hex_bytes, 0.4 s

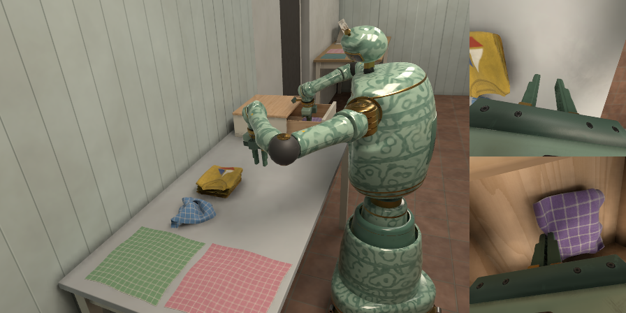R 350 718 1838, 10 97 22, 42 -25 87, 2. L 44 626 1234, 5 100 7, 79 0 -61, 28. Base. Camera 1558, -4 43 90, 100 9 0

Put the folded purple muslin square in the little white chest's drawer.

80378C86781F805803FFF800800800800800800BE1800800800
